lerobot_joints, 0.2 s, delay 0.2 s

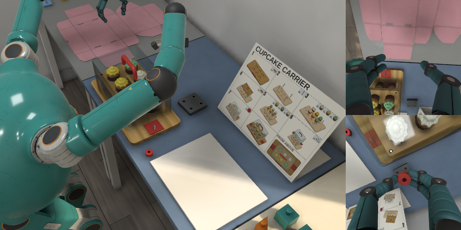R joints 139 46 -88 72 115 -95 -12, 561 -60 196, 0 1 -100, 38 93 1, 20, tips 0 -18 145, 12 18 146, -12 19 146. L joints 130 89 -84 83 -73 104 24, 524 399 202, 0 0 -100, 100 0 0, 74, tips 0 46 145, 12 -45 146, -12 -45 146. Torso joints 380. Base. Camera 27 -941 1044, 35 59 -73, 86 -52 -1
{"right_j1.pos": 139.1, "right_j2.pos": 46.1, "right_j3.pos": -88.3, "right_j4.pos": 72.3, "right_j5.pos": 115.4, "right_j6.pos": -95.3, "right_j7.pos": -11.9, "right_grip.pos": 16, "right_thumb_x.pos": 0.0, "right_thumb_y.pos": -18.4, "right_thumb_z.pos": 144.9, "right_index_x.pos": 11.5, "right_index_y.pos": 18.4, "right_index_z.pos": 146.4, "right_middle_x.pos": -11.5, "right_middle_y.pos": 18.6, "right_middle_z.pos": 146.3, "left_j1.pos": 129.9, "left_j2.pos": 88.6, "left_j3.pos": -83.8, "left_j4.pos": 82.7, "left_j5.pos": -72.7, "left_j6.pos": 104.2, "left_j7.pos": 24.4, "left_grip.pos": 59, "left_thumb_x.pos": 0.0, "left_thumb_y.pos": 46.1, "left_thumb_z.pos": 145.4, "left_index_x.pos": 11.5, "left_index_y.pos": -45.4, "left_index_z.pos": 146.4, "left_middle_x.pos": -11.5, "left_middle_y.pos": -45.1, "left_middle_z.pos": 146.4, "t1.pos": 379.7, "forward.pos": 0.0, "left.pos": 0.0, "turn_left.pos": 0.0}

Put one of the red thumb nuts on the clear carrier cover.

{"right_j1.pos": 145.3, "right_j2.pos": 37.9, "right_j3.pos": -89.5, "right_j4.pos": 69.4, "right_j5.pos": 120.9, "right_j6.pos": -95.5, "right_j7.pos": 11.3, "right_grip.pos": 4, "right_thumb_x.pos": 0.0, "right_thumb_y.pos": -6.9, "right_thumb_z.pos": 140.8, "right_index_x.pos": 11.5, "right_index_y.pos": 8.6, "right_index_z.pos": 143.5, "right_middle_x.pos": -11.5, "right_middle_y.pos": 9.9, "right_middle_z.pos": 144.0, "left_j1.pos": 129.9, "left_j2.pos": 88.6, "left_j3.pos": -83.7, "left_j4.pos": 82.7, "left_j5.pos": -72.7, "left_j6.pos": 104.3, "left_j7.pos": 24.4, "left_grip.pos": 59, "left_thumb_x.pos": 0.0, "left_thumb_y.pos": 46.1, "left_thumb_z.pos": 145.1, "left_index_x.pos": 11.5, "left_index_y.pos": -45.7, "left_index_z.pos": 146.4, "left_middle_x.pos": -11.5, "left_middle_y.pos": -45.4, "left_middle_z.pos": 146.3, "t1.pos": 379.5, "forward.pos": 0.0, "left.pos": 0.0, "turn_left.pos": 0.0}
